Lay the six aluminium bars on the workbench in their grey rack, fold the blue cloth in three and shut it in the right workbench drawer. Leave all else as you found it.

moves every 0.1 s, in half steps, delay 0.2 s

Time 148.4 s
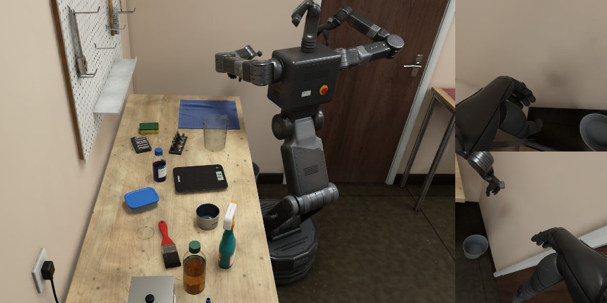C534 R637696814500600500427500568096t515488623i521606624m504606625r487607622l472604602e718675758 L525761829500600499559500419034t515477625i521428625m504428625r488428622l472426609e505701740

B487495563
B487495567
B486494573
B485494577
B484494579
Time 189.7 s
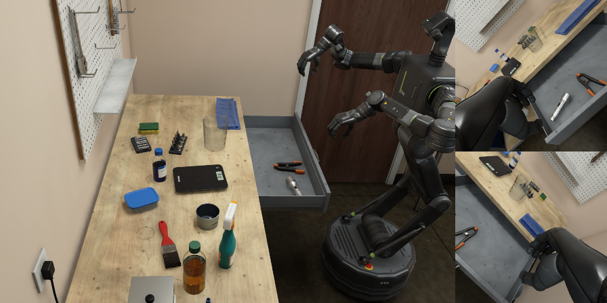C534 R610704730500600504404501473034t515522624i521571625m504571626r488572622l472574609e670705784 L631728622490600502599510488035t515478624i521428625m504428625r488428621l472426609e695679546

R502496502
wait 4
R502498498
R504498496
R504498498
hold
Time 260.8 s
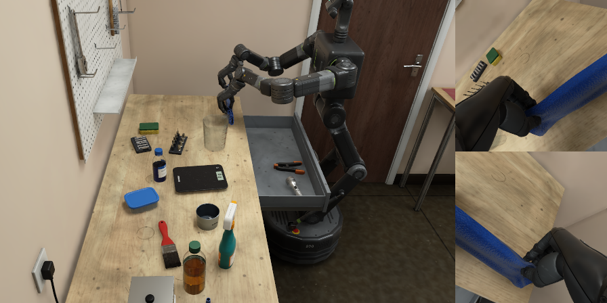C534 R511753776515599500401515493005t516529625i522549625m502548626r488547622l472549609e582736824 L512753713515599500599485495005t515471625i522451625m502452625r487453621l472451609e568690643

R555472447500498498500 L561474446500498498500
R555482441500496498500 L561482440500496498500e541484440
R555488437e486496483 L561488438500496500500
R553490437500496500500e480480496 L561490438500496500500
R551492439500494500500e474470500 L559492440500496498500
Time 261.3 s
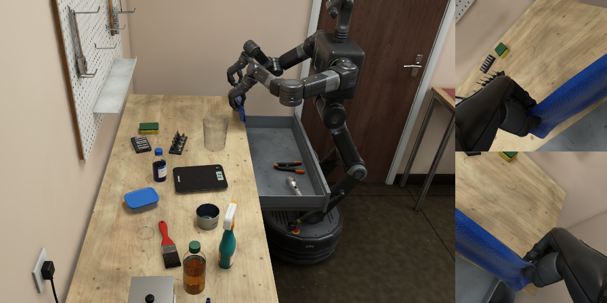C534 R525745765515599500401515492005t516529625i522549625m502548626r488547622l472549609e580737819 L527745702515599500599485496005t515471625i522451625m502452625r487453621l472451609e579685626

R549492443e472470499 L555492443500496498500
R542492452500496498500e473472494 L548494451500496498500
R535494463e477476494 L539494462
R520496478e486484497 L524496478
hold
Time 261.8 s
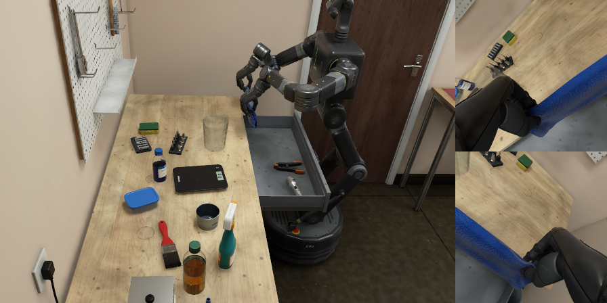C534 R537743751515599501402515489005t516529625i522549625m502548626r488547622l472549609e574730818 L540743688515599501599485500005t515471625i522451625m502452626r487453621l472451609e592684614

hold
hold
hold
hold
R502498504 L502498502
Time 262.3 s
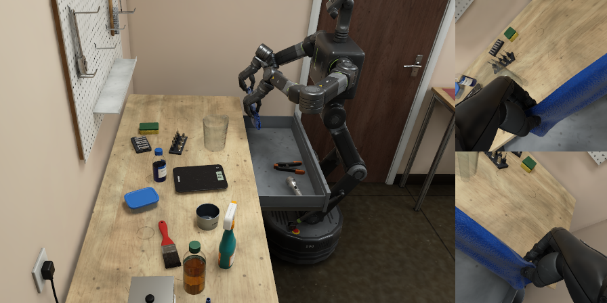C534 R538743749515599501402515488005t516529625i522549625m502548626r488547622l472549609e573729818 L542743686515599501599485500005t515471625i522451625m502452626r487453621l472451609e593684613

L502498504
hold
hold
hold
hold
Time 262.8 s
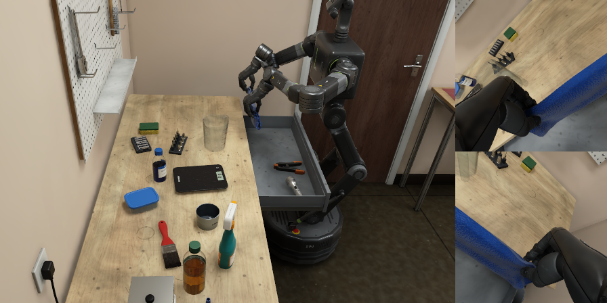C534 R538743749515599501402515488005t516529625i522549625m502548626r488547622l472549609e573729818 L542743686515599501599485500005t515471625i522451625m502452626r487453621l472451609e593684613

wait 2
B496500500
B486499500
B473498499
B461498499
L512492503 B450498499
B443497499
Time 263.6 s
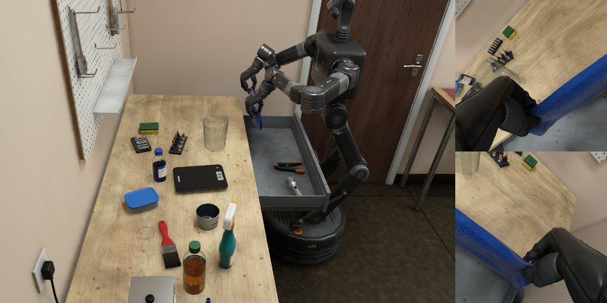C534 R542743749516599501402516489005t516529625i522549625m502548626r488547622l472549609e579729819 L546744687516599501599484499005t515471625i522451625m502452625r487453621l472451609e598684614

B440497499
B441497499
B446497499
B453497499
B462498499
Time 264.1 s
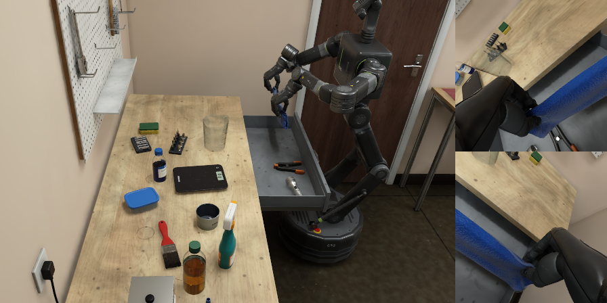C534 R575743753515599501402515489005t516529625i522549625m502548626r488547622l472549609e610729823 L579743690515599501599485499005t515471625i522451625m502452626r487453621l472451609e628684618

B473499500
B486499500
hold
hold
hold
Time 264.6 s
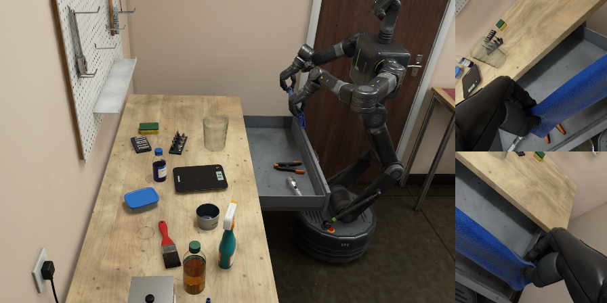C534 R594742756515599500402515489005t516529625i522549625m502548626r488547622l472549609e628729825 L598742693515599501599485499005t515471625i522451625m502452626r487453621l472451609e646684620

hold
hold
hold
hold
hold
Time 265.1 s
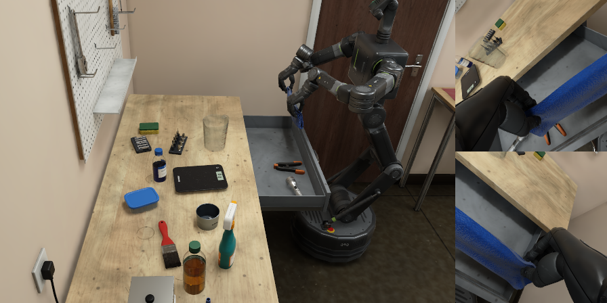C534 R592743756516599500402515489005t516529625i522549625m502548626r488547622l472549609e628729825 L596743693515599501599485499005t515471625i522451625m502452626r487453621l472451609e646684620

R498518500e503496512 L500518502
R500540500e508496523 L502540502
R502562502e519508526 L502562502
R504576502e528524519 L502576502
R504588502e534532517 L502586502
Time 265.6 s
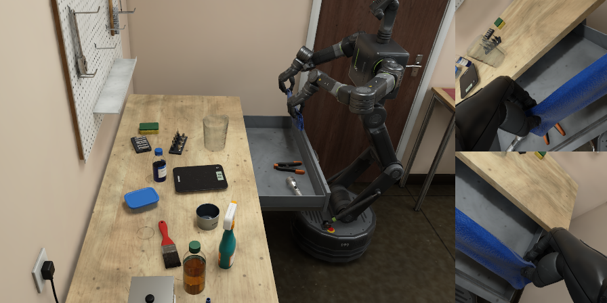C534 R592747756515599501402515489005t516529625i522549625m502548626r488547622l472549609e629729827 L596747693515599501599485499005t515471625i522451625m502452626r487453621l472451609e646686620

R502592502500500502500 L502592500
R502594502 L502594500500498502500
R500594502 L500594500
R494594501500498498500 L494592501500500500500e492542517
R484590500 L484590500500500498500e486538523
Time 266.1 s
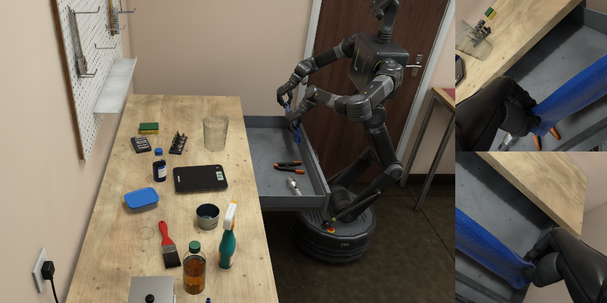C534 R593771756515599501402515489005t516529625i522549625m502548626r488547622l472549609e638737831 L596771693515599501599485499005t515471625i522451625m502452626r487453621l472451609e645699623

R474582499500500496500 L474582499500500496500e482532526
R464572500499500494500 L464572498499500494500
R458558498501500492500 L458558498501500492500
R454548499501500488500 L454548499501500488500
R450540499501500486500 L449538497501500486500
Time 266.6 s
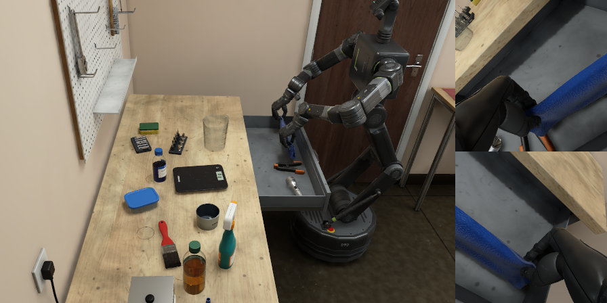C534 R586792755519598501403519488005t516529625i522549625m502548626r488547622l472549609e640741826 L590792693519598501598481499005t515472625i522451625m502452625r487453621l472451609e640707630

R450536499500500484500 L449534497500500484500
R450534499500500482500 L449534497500498482500
R454530499500500482500 L454532499500498482500
R462526500500502484500 L462526500502500484500
R472524499501500488500 L472522499501500488500
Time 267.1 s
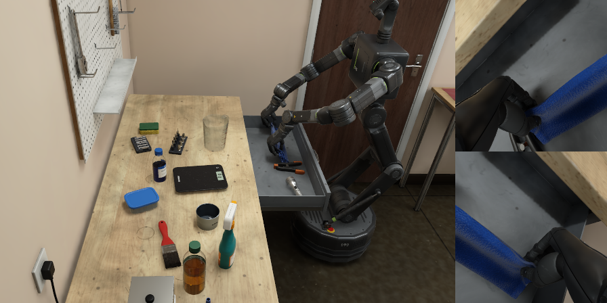C534 R575802755531595502406531488004t516529625i522549625m502548625r488547622l472549609e634740818 L579802692531595501595469499005t515472625i522452625m502453625r487453621l472451609e634710639

R478522500501500490500 L478522498501500490500
R484520500501500492500 L482520500499500492500
R490512501 L490512499499500494500e489506527
R496504500500500498500 L498504500
hold
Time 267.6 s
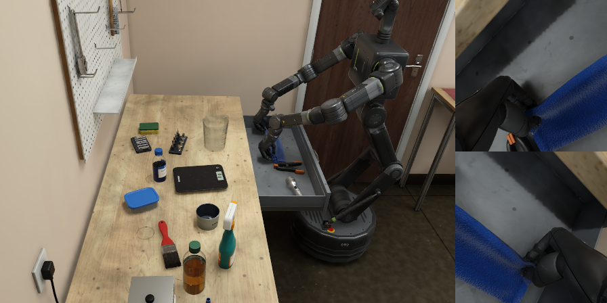C534 R568808754542591502410542489004t516528625i522548625m502547625r488547622l472549609e629737807 L571808692542591502591458499005t515472625i522452625m502453625r487453621l472451609e629715649

hold
hold
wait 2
R500496502t502534487i497484493l500501500 L500496500t503468488i497515493m502507496r500499501l500499500
R498496502t501522493i499497498m502502499r500505500l497508502 L498496500t501484497i499498501m501493502r499487504l496488503
R494494501t499500499i500519503m501523503r499520502l497520502 L494494501t500515502i500468504m500466504r497467504l496465502
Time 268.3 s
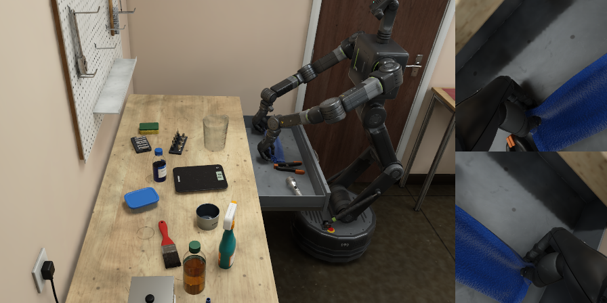C534 R567809754543590502410543489004t516528625i522548625m502547625r488547622l472549609e628737805 L571809691543590502590457499005t515472625i522452625m502453625r487453621l472451609e628714651

R490492499t499486500i500528501m501529501r499530501l500529500 L490492501t500532500i500452501m500454501r498455501l500455496
R488492499t499481500i499525499m501522499r500522500l502522499 L488492499t500539498i499453497m501460498r500462497l504467494
R486492499i499518497m501515497r501510498l502512499 L486496499t500525497i500466495m501473497l504482494
R484494500t500494499i499508499m501507499r501507498l501506499 L486502497t500509498i499473493m503477496r502487497l502492496
R482494498i500502500 L486504497i499477492m503480496r503490497
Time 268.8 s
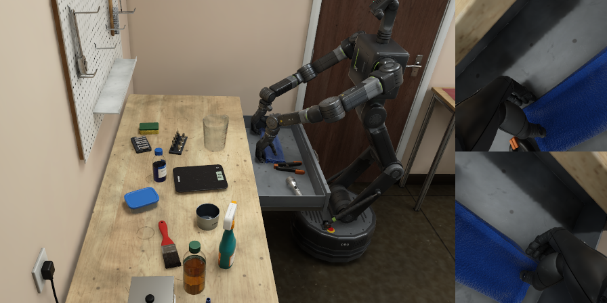C534 R565808754543590502410543489040t515519625i522573627m504574626r487574623l471577611e627736804 L569807692543590502590457499067t515499626i521418629m503415627r485412625l470407608e627714652

R486490499 L490500499i499479492m502483497r502496499
R490482499 L494492499i500483492m501486498r500499500
R498466500 L502472500i500489493r499502501
R506450501e495488529 L512450499500500500500i501500499m500492499
R517428506e494486545 L534426495502502504500i501509503m499505502r500501500
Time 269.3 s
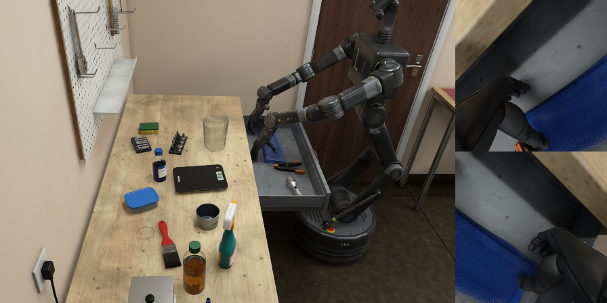C534 R562806754543590502411543489053t515513624i521580626m504581625r488581621l472582610e625734801 L565806691543590502591457499096t515508624i520392623m505395623r488397621l473402605e626714654

R523412514e497484551 L557414490503506510500i501510505m498510503
R530402519e499482554 L577414484506514520500m499510502
R532402523 L589422481509520527500m499506501
R533404525 L601432480511522533500
R533404525 L609438483511524535500i500501500
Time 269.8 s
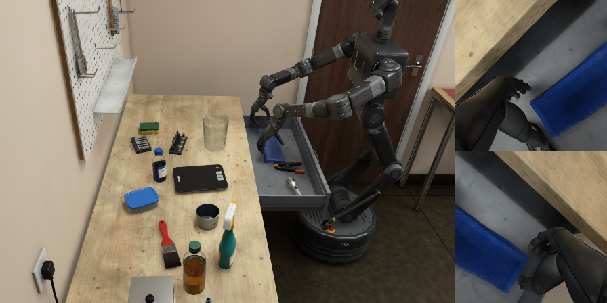C534 R565788756543590502410543489053t515513624i521580626m504581625r488581621l472583610e624730812 L574789689536593502593464494096t515508624i521397625m504396625r487399622l473401605e632703637

R528414523 L617454486513524535500e616486412
R524432518 L624472490513524535500e621492426
R513460513 L626492496511524535500
L627506500512524537500
L615512501511522533500
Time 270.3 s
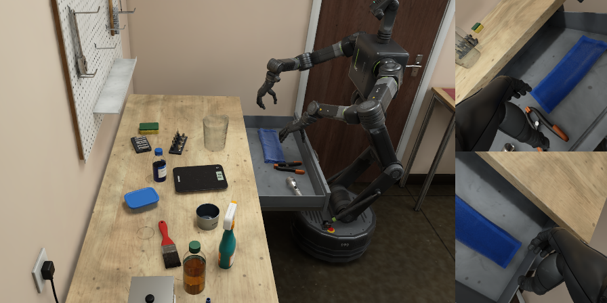C534 R573766762543590502410543489053t515513624i521580626m504581625r488581621l472583610e624725823 L603776685504600508596498471094t515508624i521399625m504399625r487398622l473401605e666698610

L604514500511520529500
L595512501509518527500
R502498502 L586512500506516523500
L580510500506516523500
L576510501506516523500
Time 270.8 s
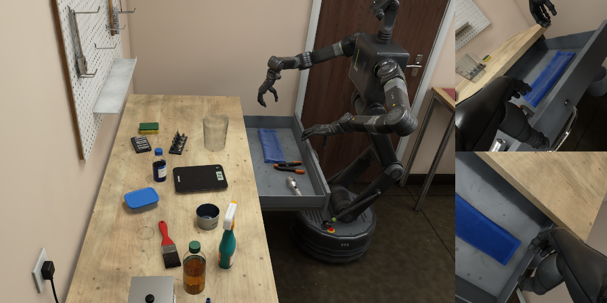C534 R573765762543590502411543489053t515513624i521580626m504581625r488581621l472583610e624725823 L628779685479596518586527457094t515508624i521399625m504399625r487398621l473401605e689698604

L580516500506516523500
L583522502506516522500
L579534504506514520500
L565562508505510514500e503550510
L545592512503504506500
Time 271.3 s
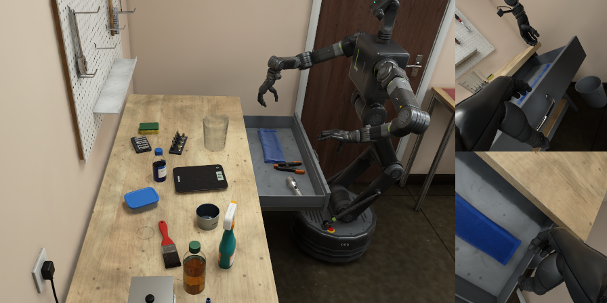C534 R573765762543590502410543489053t515513624i521580626m504581625r488581621l472583610e624725823 L648783685464590526573544448094t515508624i521399625m504399625r487398621l473401605e696698604

L525608512
L511606511
L505590510
L505568510
L503536506
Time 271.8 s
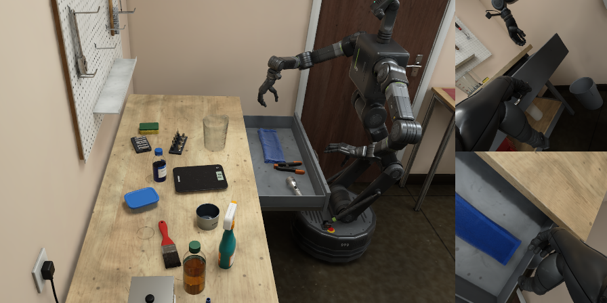C534 R573765762543590502410543489053t515513624i521580626m504581625r488581621l472583610e624725823 L656804687461587529570549448094t515508624i521399625m504399625r487398621l473401605e694715609

hold
hold
hold
hold
hold
R498500502 L498498500
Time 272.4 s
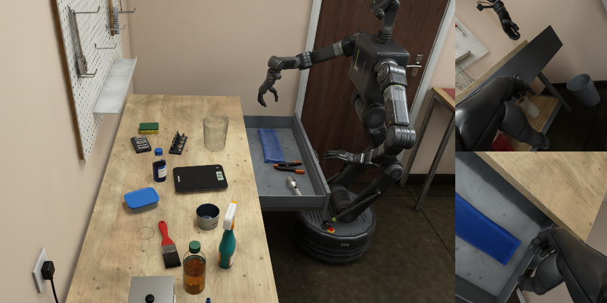C534 R573765762543590502410543489053t515513624i521580626m504581625r488581621l472583610e624725823 L656813688461588529570548447094t515508624i521399625m504399625r487398621l473401605e693722612

hold
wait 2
R500498500 L484498502500498500500
L470498503500496500500
L460498504500496500500
L462498504500496500500
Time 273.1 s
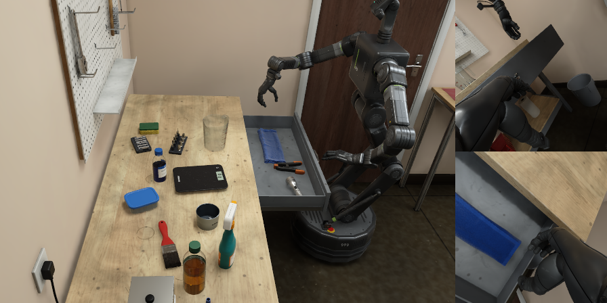C534 R573765762543590502410543489053t515513624i521580626m504581625r488581621l472583610e624725823 L653813687461588528571548448094t515508624i521399625m504399625r487398621l473401605e692722613

L462498502500496500500
L462498502500494500500
L452494503500490500500
L440492502500484500500r497494499l499496498e482510506
L422492502500478500500r497492499e479516510
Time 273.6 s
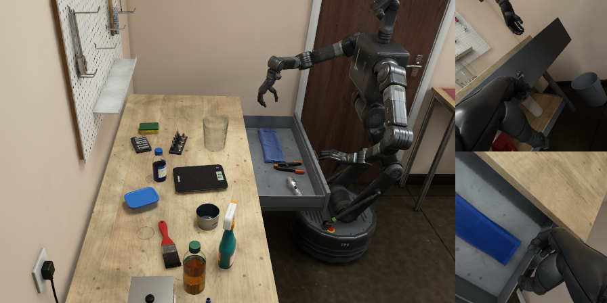C534 R573765762543590503410543489053t515513624i521580626m504581625r488581621l472583610e624725823 L646814688461588527573548451094t515508624i521399625m504399625r490404623l473402606e691723613

L408492501500472500500r496491498l498495497e477522514
R496500502 L392492501500466502500r496490498l498494497e474528523
L383490499498462502500r495489497l498494497e468532527
L379490498498460502500r495489497e465534532
L379488496500462502500r494489497l498495497e459534534
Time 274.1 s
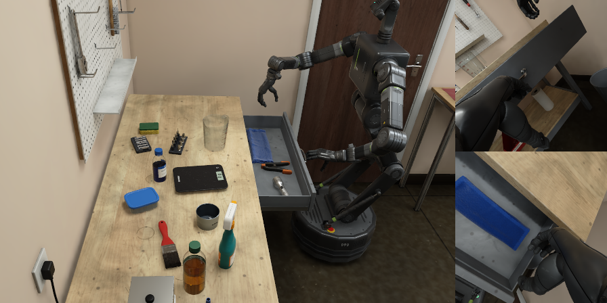C534 R573765762543590502410543489053t515513624i521580626m504581625r488581621l472583610e624725823 L626814689456588517582547469093t515508624i521399625m505400625r490402623l473400605e685730618

L381486496500464502500r494489497
L381486496498464502500m499497500r494490497
L379488496498462502500r495489497l500499500
L381488494498464502500m498494499r496489496l500501500e443528550
L381488492500474502500m497494499r498491497l501501501e438516546
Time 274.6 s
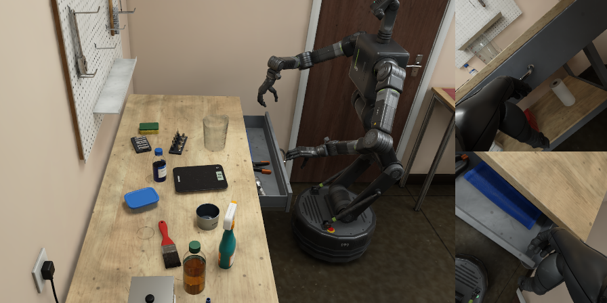C534 R573765762543590502410543489053t515513624i521580626m504581625r488581621l472583610e624725823 L601814689453588505588547492092t515508624i521399625m505403626r486399622l471398604e677737626

L380488488m497493498r499492497e439506538
L380488486m497492498e441500536
L384488487498496502500m497491498r500493498e441498538
L394486488m497490498e445494538
L406486489m497490498r501495498e451494535
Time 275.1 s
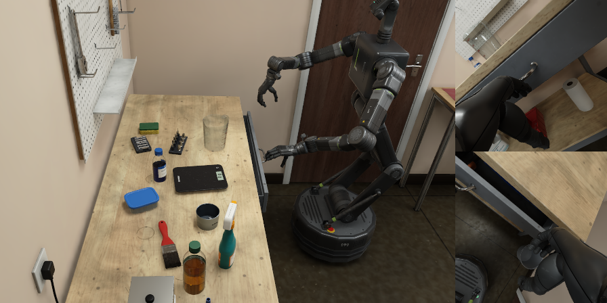C534 R573765762543590502410543489053t515513624i521580626m504581625r488581621l472583610e624725823 L572814688453588498588547504092t515508624i521399625m505403626r485396621l472399604e661742639

L427486489m497489498r502496498e461494528
L443486492m497489498r502497499
L465486493m497489498r502498499
Lm497489498r502499500
hold
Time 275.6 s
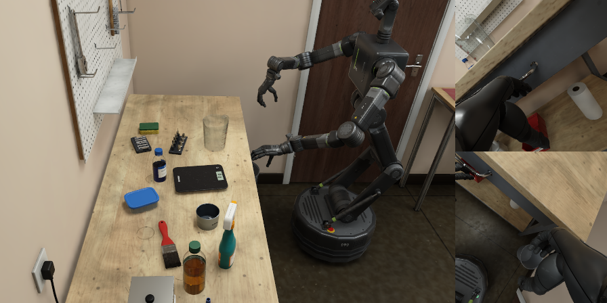C534 R572765762543590502411543489053t515513624i521580626m504581625r488581621l472583610e624725823 L556814687453588498588547504093t515508624i521399625m504401626r486395620l472399604e652741646

Lm498488498r502500500
Lr501501500
L491488493m498488497
L487488493r500502501
L481486492r500502501
L479486492m498487496r499502501
L479486492m498486496
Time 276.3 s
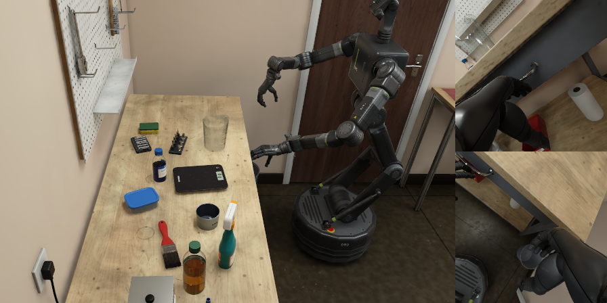C534 R573765762543590502410543489053t515513624i521580626m504581625r488581621l472583610e624725823 L556813687453588498588547504093t515508624i521399625m503401626r488396621l472399604e652741646

L479486492m498485496
L479486490500498504500m498484496
L479484490m499483496
L481484492
L481486492
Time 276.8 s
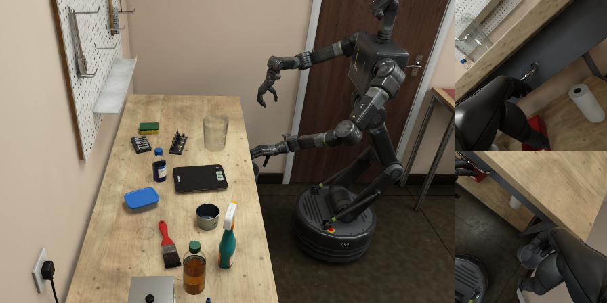C534 R572765762543590502411543489053t515513624i521580626m504581625r488581621l472583610e624725823 L553813686453588498588547504092t515508624i521399625m504402626r487398622l472399604e651741648

L485490495
L481490494
L502496500m499489498
hold
L502498498m499490498
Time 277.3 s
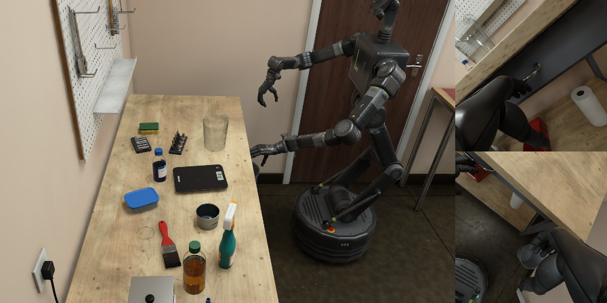C534 R573765762543590502410543489053t515513624i521580626m504581625r488581621l472583610e624725823 L550812686451587498587549505094t515508624i521399625m504399625r487398622l472399604e650741649

hold
Lm500496499
Lm500497499
L512492497m501498499
L538488498m501499500
L566486502m501503501
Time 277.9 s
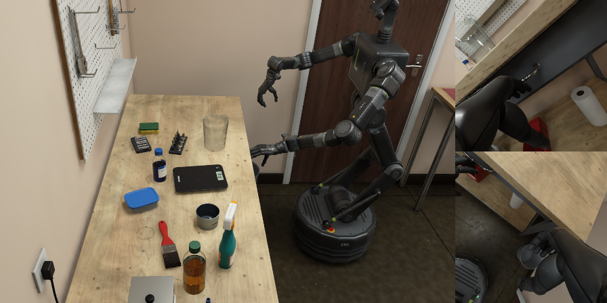C534 R572765762543590502410543489053t515513624i521580626m504581625r488581621l472583610e624725823 L551812686451587498587549505096t515508624i521399625m503393624r487398622l472399604e651741648

L587484504m500506501e543496452
L591482505m500506501e544494454
L591484505e544494457
L583486506e541496466
L569488503m500501500e534496475
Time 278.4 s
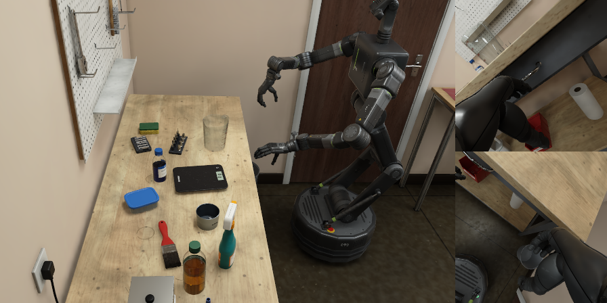C534 R573765762543590502410543489053t515513624i521580626m504581625r488581621l472583610e624725823 L566809686451587497587549505095t515508624i521399625m504397625r487398622l472399604e659740638

L547492503
L522496502
hold
hold
hold
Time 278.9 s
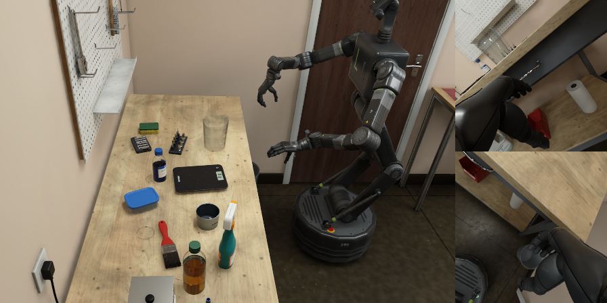C534 R572765762543590502411543489053t515513624i521580626m504581625r488581621l472583610e624725823 L581807687452587497587549505094t515508624i521399625m504399625r487398622l472399604e667740632

hold
hold
L504498502
hold
L504498500
hold
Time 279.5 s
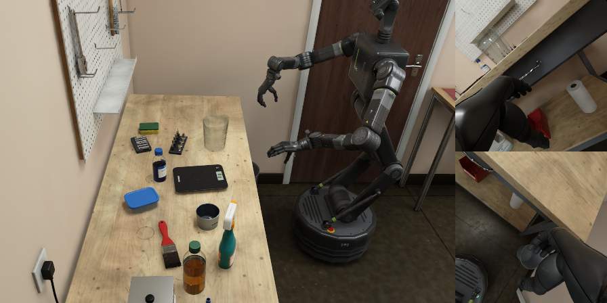C534 R572765762543590502411543489053t515513624i521580626m504581625r488581621l472583610e624725823 L581807687452588498587548505094t515508624i521399625m504399625r487398622l472399604e667740632

hold
hold
hold
hold
hold
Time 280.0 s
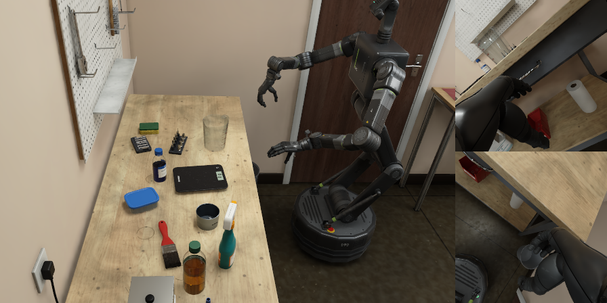C534 R572765762543590502411543489053t515513624i521580626m504581625r488581621l472583610e624725823 L581807687452588498587548505094t515508624i521399625m504399625r487398622l472399604e667739632

hold
hold
hold
hold
hold
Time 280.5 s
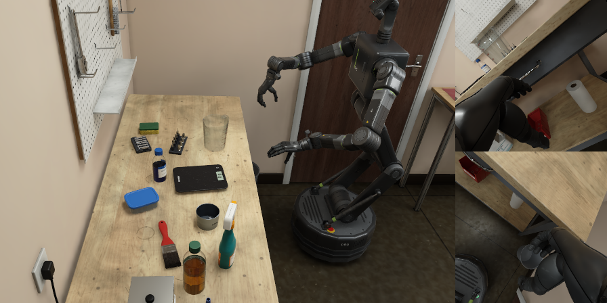C534 R572765762543590502411543489053t515513624i521580626m504581625r488581621l472583610e624725823 L581807687452588498587548505094t515508624i521399625m504399625r487398622l472399604e667739632

done
